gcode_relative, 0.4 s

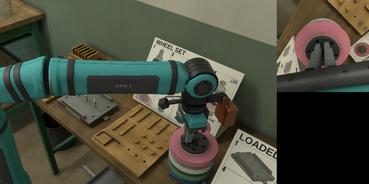R 368 -496 1012, 0 1 -100, 81 59 0, 9. Base. Camera -211 -608 1644, 70 34 -62, 44 -90 0

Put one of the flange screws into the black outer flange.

G91 G1 X4.4 Y0.4 Z-0.1 A0.1 B0.0 C-44.0 S0.3
